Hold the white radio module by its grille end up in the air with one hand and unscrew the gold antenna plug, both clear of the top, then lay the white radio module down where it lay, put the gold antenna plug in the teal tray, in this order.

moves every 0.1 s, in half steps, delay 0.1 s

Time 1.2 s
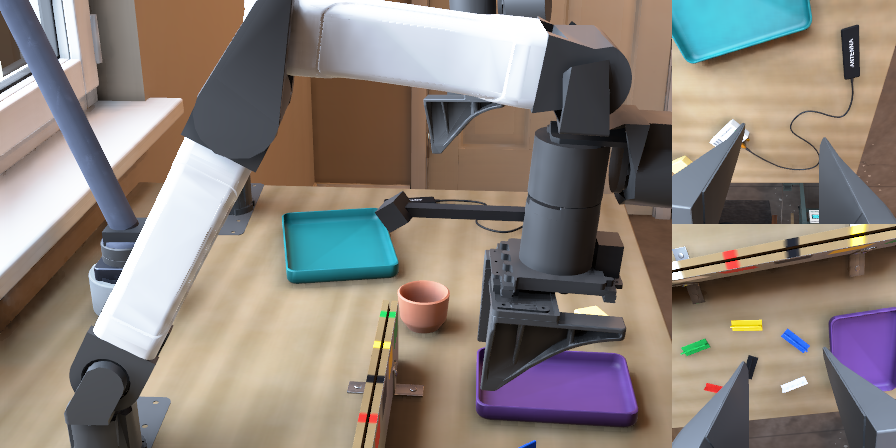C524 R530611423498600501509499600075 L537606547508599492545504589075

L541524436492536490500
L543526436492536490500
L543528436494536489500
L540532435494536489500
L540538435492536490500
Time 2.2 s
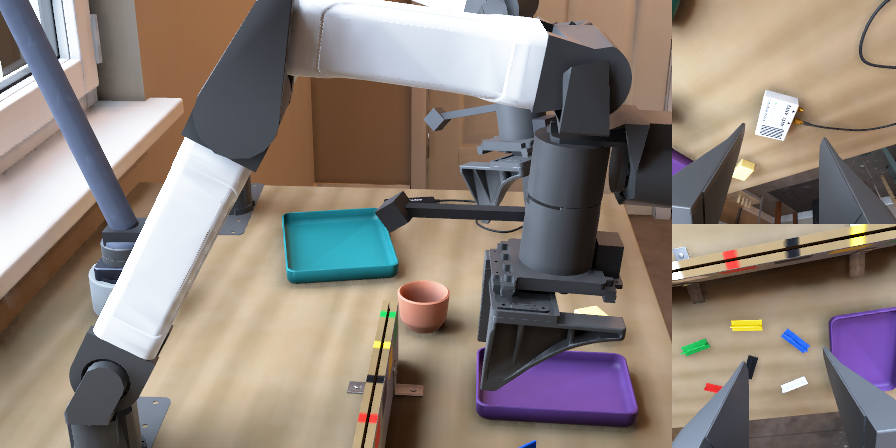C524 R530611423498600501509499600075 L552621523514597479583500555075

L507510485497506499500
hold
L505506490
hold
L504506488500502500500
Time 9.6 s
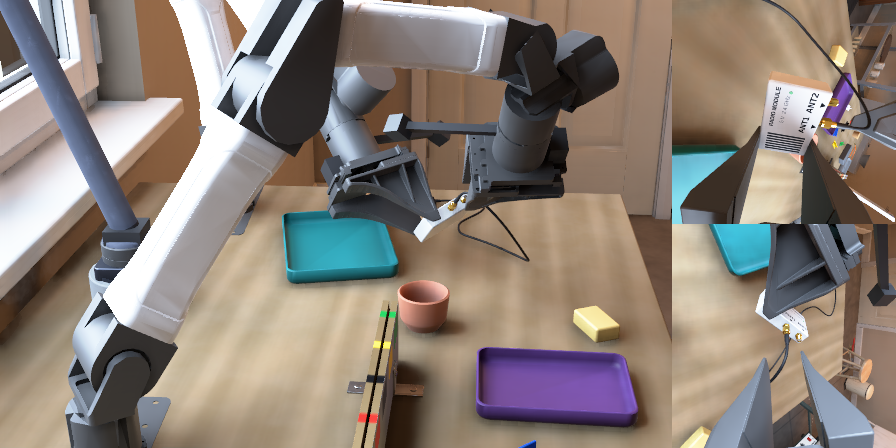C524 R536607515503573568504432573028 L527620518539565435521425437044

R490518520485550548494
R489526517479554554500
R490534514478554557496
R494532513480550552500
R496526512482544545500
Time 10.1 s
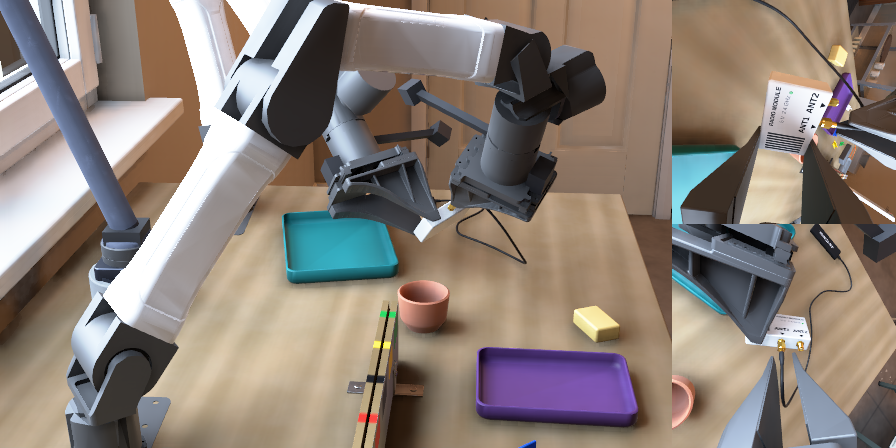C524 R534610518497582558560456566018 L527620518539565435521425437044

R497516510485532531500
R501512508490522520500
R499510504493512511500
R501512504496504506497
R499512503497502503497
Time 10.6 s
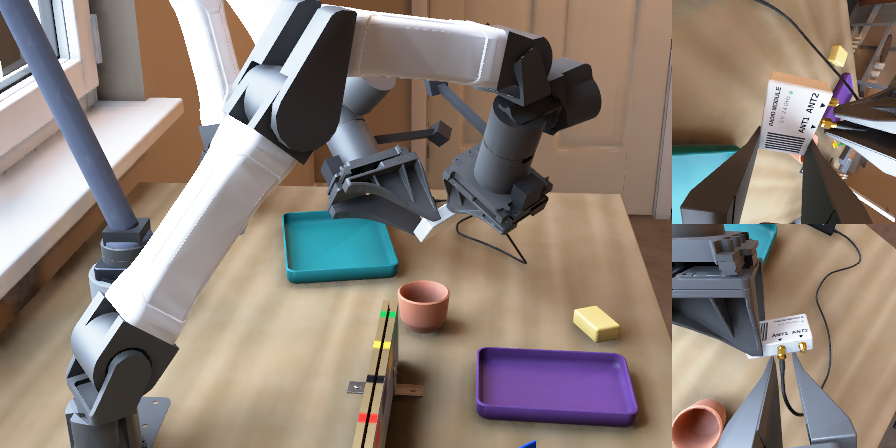C524 R534611519493584554577470557015 L527620518539565435521425437044

R499510503
R499510503
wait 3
R496500506503500501500
R493492511504500501500
R491492512506502500500
R491494510
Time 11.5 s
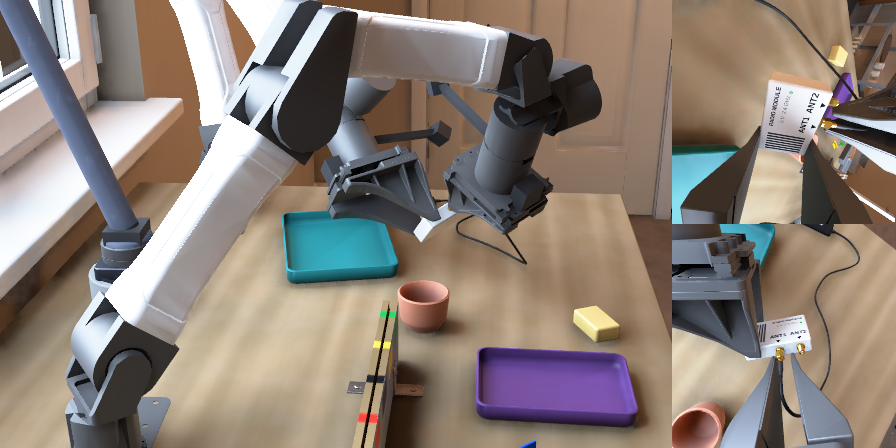C524 R534611520493583555577469556015 L527620518539565435521425437044

R491492505504502501500
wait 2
R496482506
R498484505
R498482505505498496500
R496480506508498497500
hold
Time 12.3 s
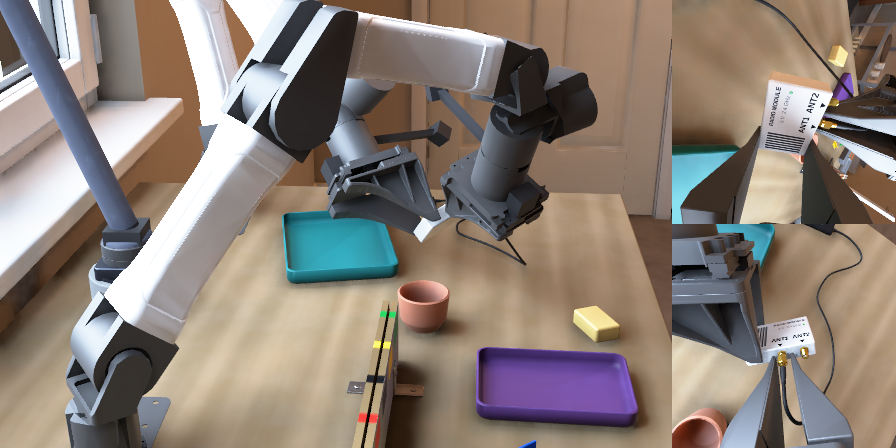C524 R533613521493583555578470555015 L527620518539565435521425437044

hold
hold
R497482503503498497485
hold
R499482503505500496500
hold
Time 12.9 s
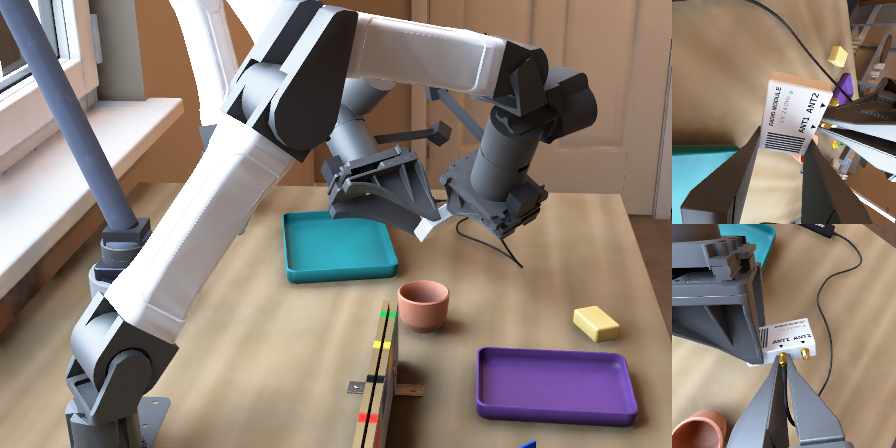C524 R533613521493583556578470555007 L527620518539566435521425437044

R498484505507492489500
R498486505509480478500
R498488507517462458500
R498488507524440436500
R498488507527424420500
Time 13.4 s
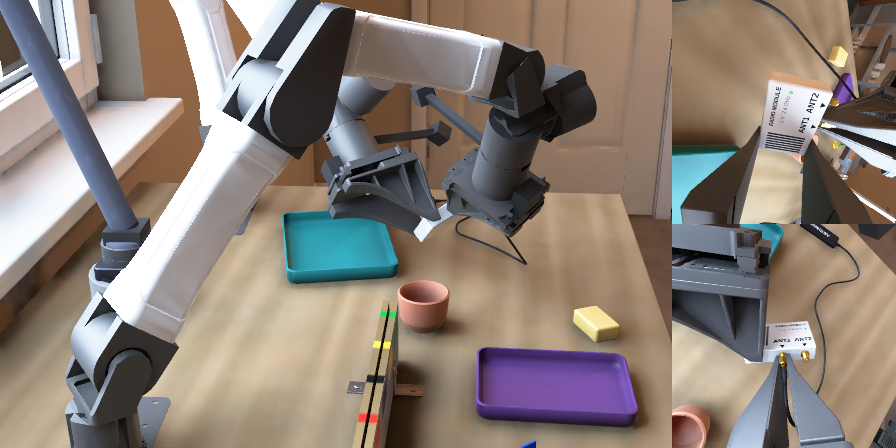C524 R533613521498579561556450566008 L527620518539566435521425437044

R498490505528418413500
R498490505530416411500
R497492503528416413500
R498492501528418413500
R498494501528418413500
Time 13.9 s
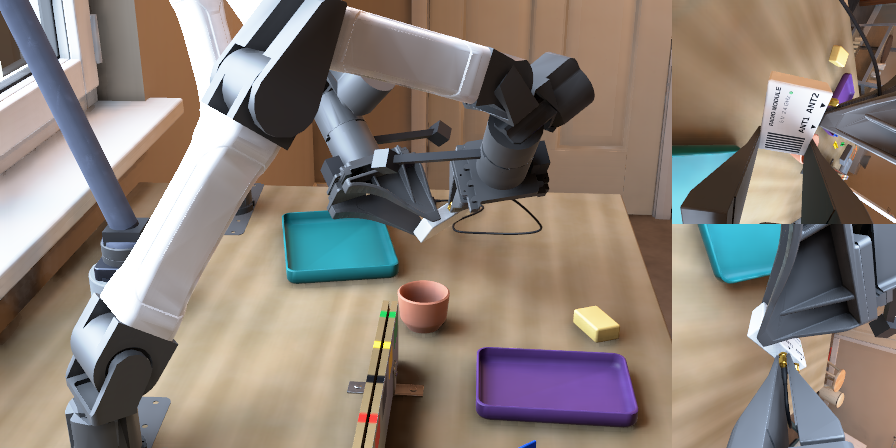C524 R533612521501562578463428558008 L527620518539566435521426437044

R497498499528416413500
R499504496525416417500
R499508496525420421500
R501508496526422423500
R501508497523432434500
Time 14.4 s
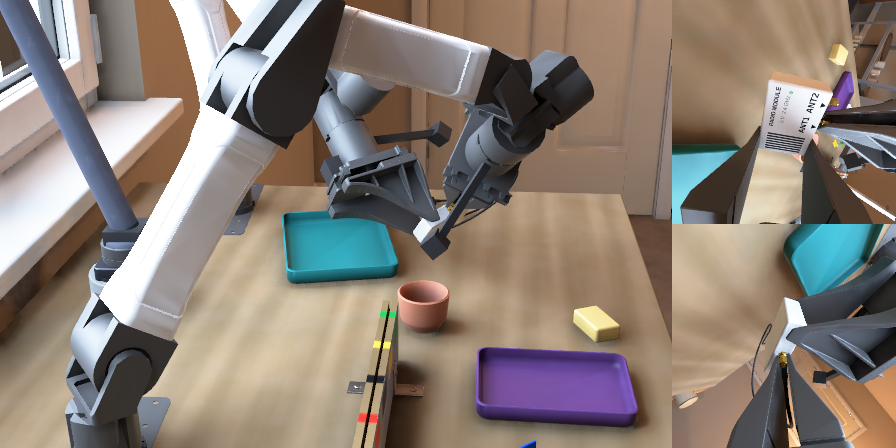C524 R533611521482549585404473496008 L527620518538566435521425437044

R503508497517448452500
R503508497511468471500
R503508497505484485500
hold
hold
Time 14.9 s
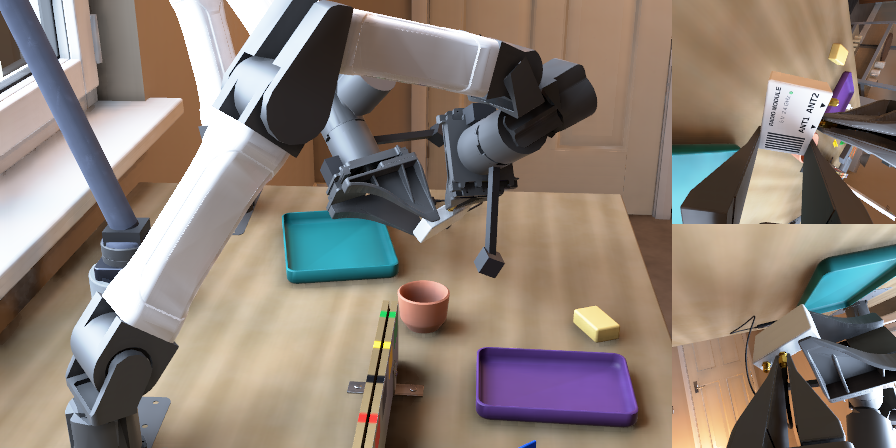C524 R533611521473547584405498470008 L527620518538566435521425437044

R503508497500498500510
hold
hold
hold
R506506498499502504500
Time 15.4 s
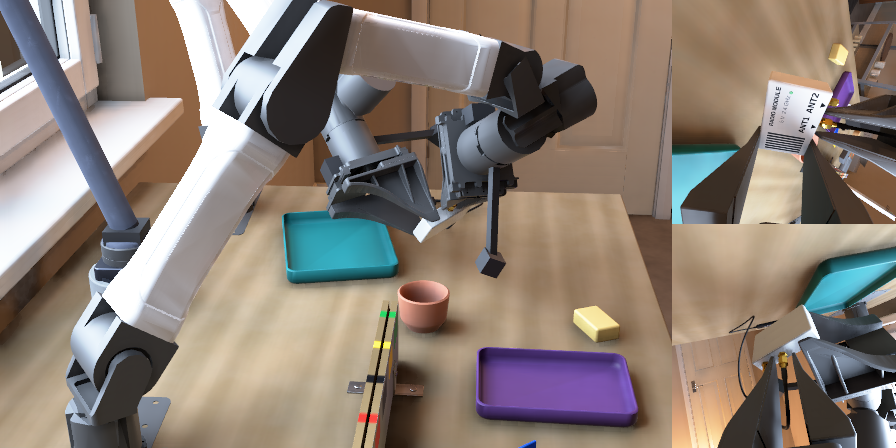C524 R532611521473548584405499470018 L527620518538565435521425437044

R506500498496514512500
R503492497489530523500
R504494492479552543500
R506492487473572561500
R506488492474582571500
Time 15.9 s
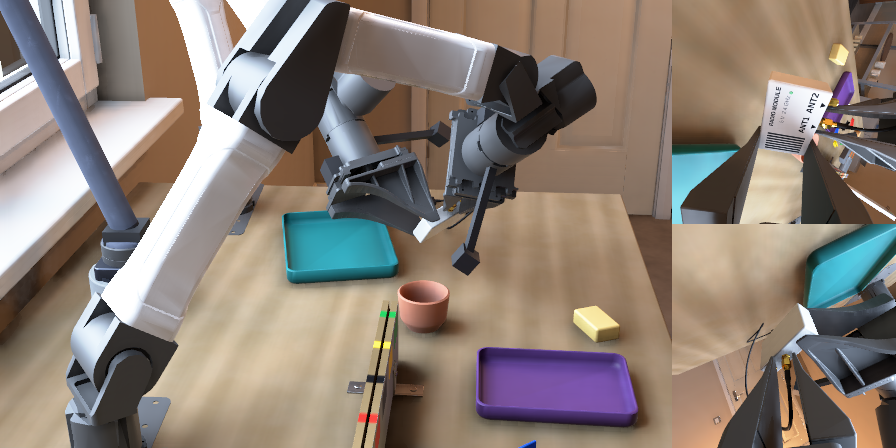C524 R533613521484552584405468503018 L527620518538566435521425437044

R505482496478584574500
R504484501479584578500
R504488501477584578500
R506494500477584578500
R508500499475584579500
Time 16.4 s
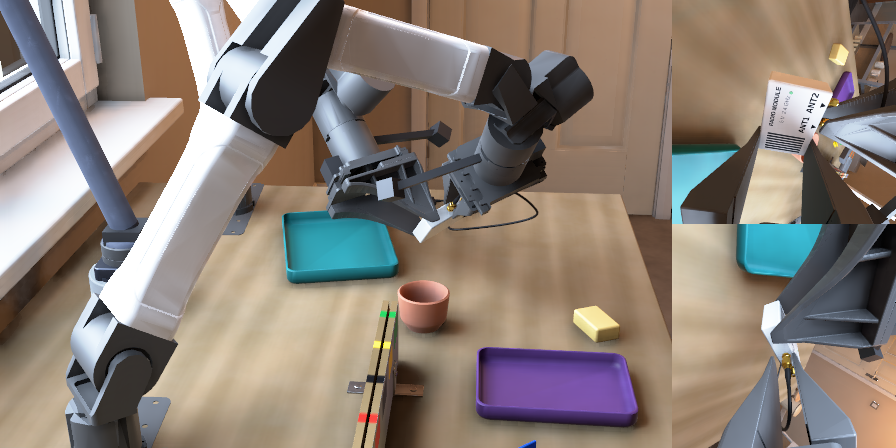C524 R533612520501566575471428563018 L527620518538566435521425437044

R507500502476584581500
R506504500474582582500
R504510499472582582500
R502514499470582583500
R502514499470582583500
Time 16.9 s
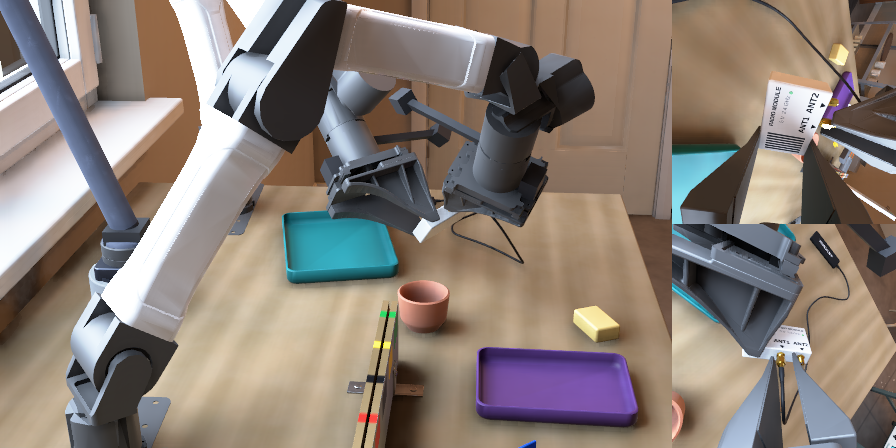C524 R532611521497580560563456563018 L527620518538566435521425437044

R503510501473576580500
R501506504478560563500
R498504505486542545500
R497504503492522526500
R497504503
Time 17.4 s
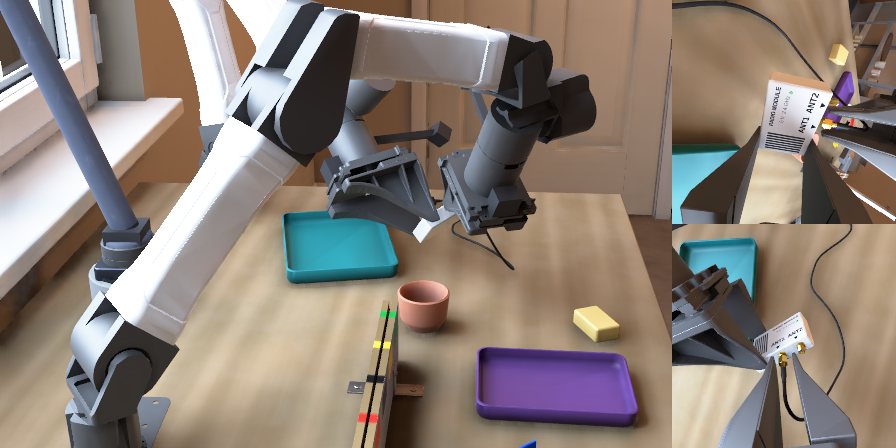C524 R532612521483584552596501529018 L527620518538566435521425437044

hold
hold
R498506505499500504482
hold
hold
hold
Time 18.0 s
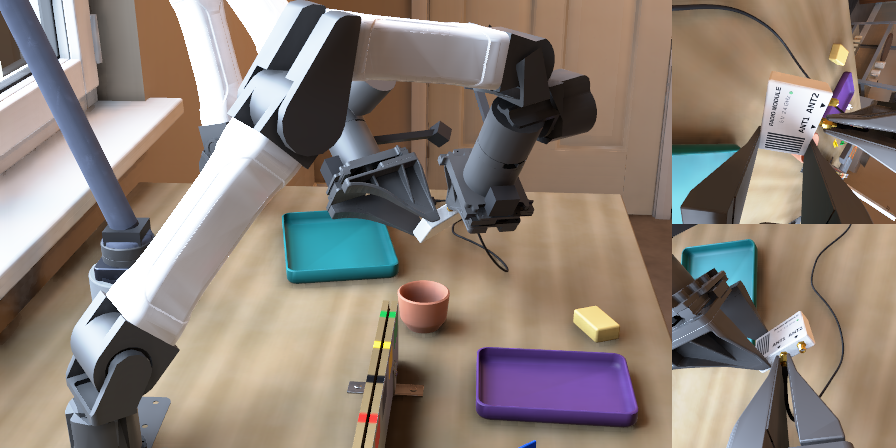C524 R532611521483584551596502529007 L527620518538566435521425437044

R499504504502498499500
R503500501505488485500
R506494498509474467500
R504494499517452445500
R504494499522434426500
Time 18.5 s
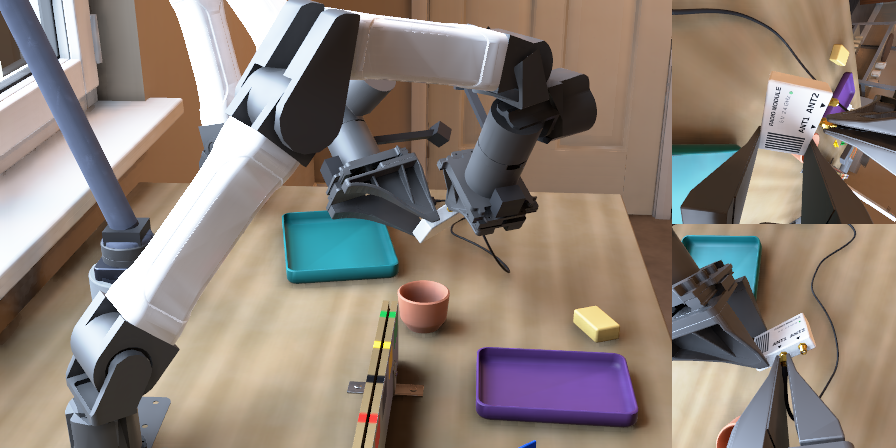C524 R533611520489583554588484544007 L527620518538566435521426437044

R504492501525424417500
R504490501528422413500
R508490499528420411500
R507490502528420411500
R507490502528420411500
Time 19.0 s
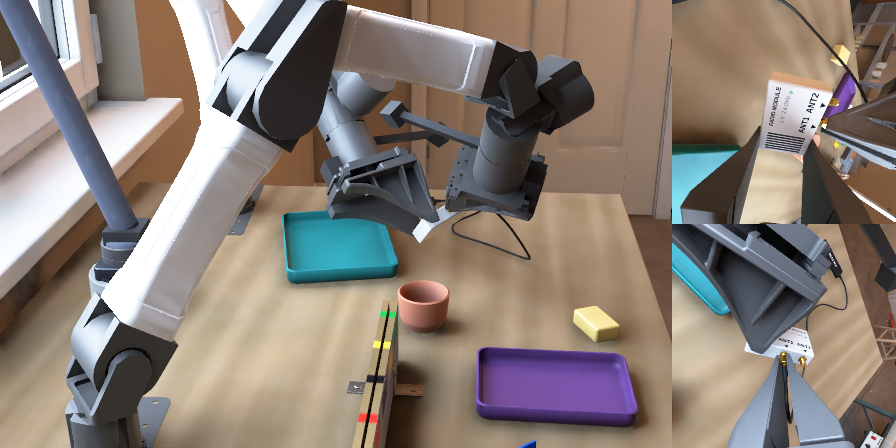C524 R533611520502573569514432572007 L527620518538566435521426436044

R506490500528420411500
R508488499528420411500
R506488500526420412500
R506494500527418414500
R508498499525418417500
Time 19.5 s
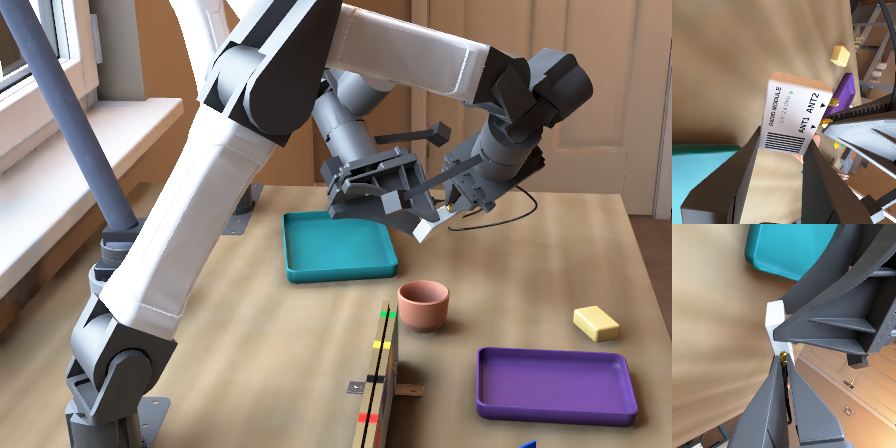C524 R533612520494556582425443533007 L527620518538566435521426436044

R506496500524420419500
R506496498524424425500
R504500499520438442500
R502500499514456461500
R502500499508478482500
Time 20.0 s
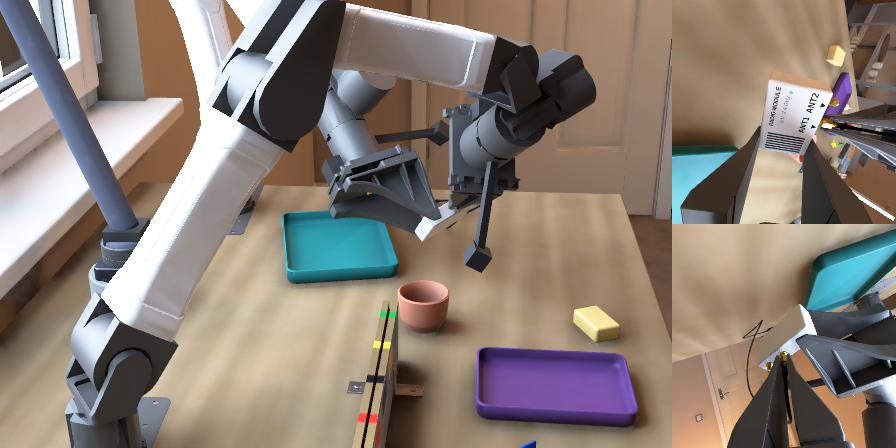C524 R534611520477551583403495476007 L527619517539565435520425437044

R502500499502492495500
R500502500501498502500
hold
hold
hold
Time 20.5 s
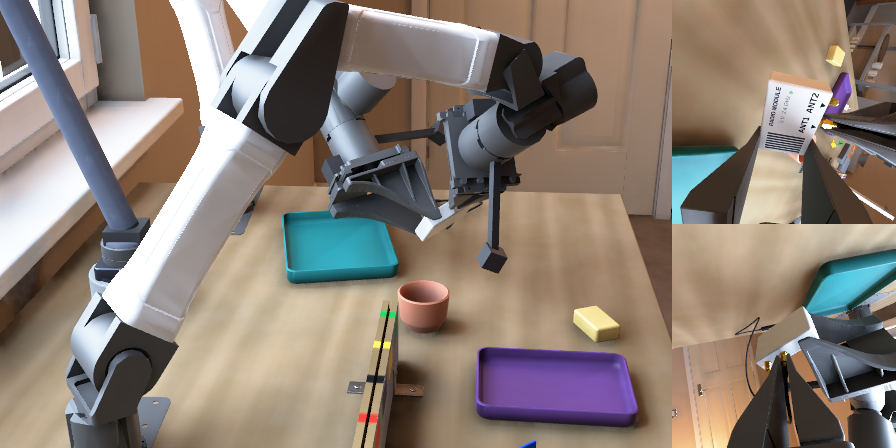C524 R534611520476551582404499472007 L527619517539565435520425437044

R502502499501500504511
hold
hold
R500502500
R500502500499502504500
R501498502496512512500
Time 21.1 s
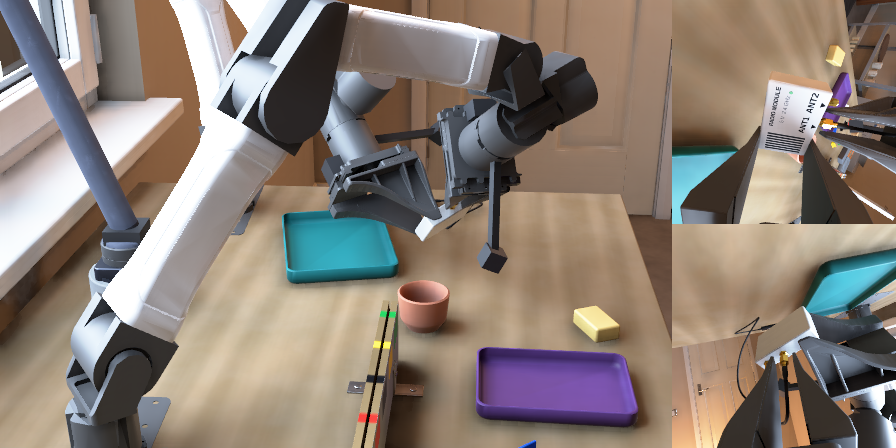C524 R533611520475551583404499472018 L527619517539565435520425437044

R501494504491528522500
R503494503486550543500
R498492501480570562500
R498486501479580571500
R500482500479582573500
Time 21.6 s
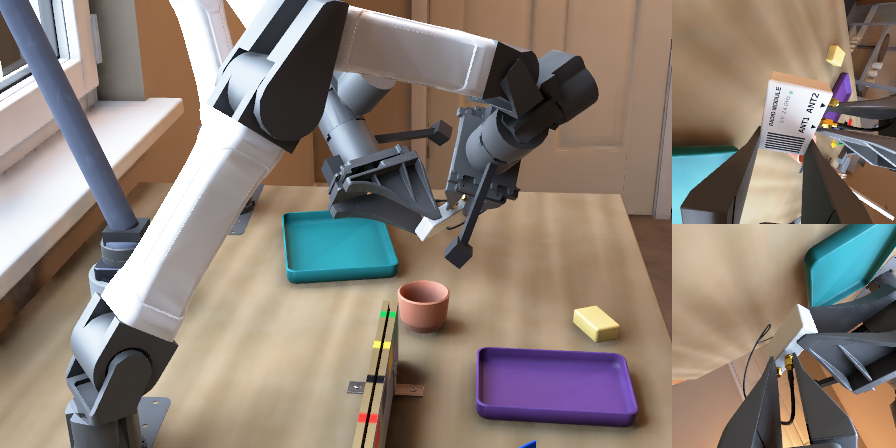C524 R533612520488555583409461512018 L527619517539565435520425437044

R503484501480584575500
R498490501477584578500
R498496501475584579500
R501500502475582579500
R506498504474584577500
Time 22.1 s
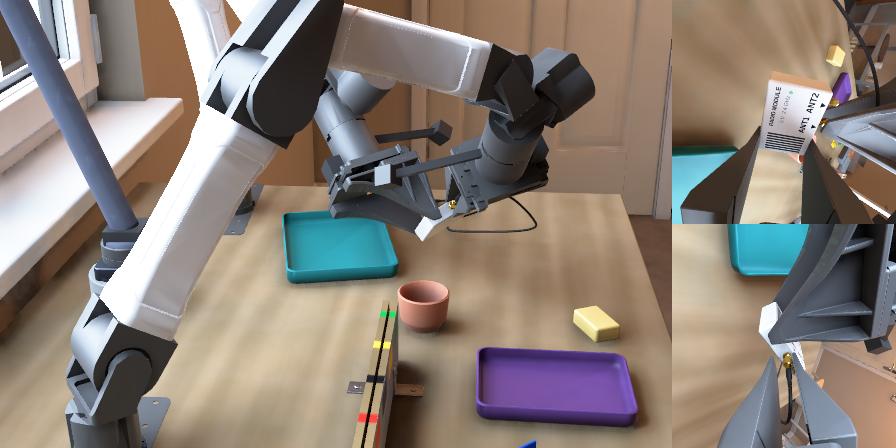C524 R533612520502568573481429568018 L527619517539565435520425437044

R505502507475584579500
R503510503473582580500
R499516503472582582500
R499516503471580580500
R497512503473576578500
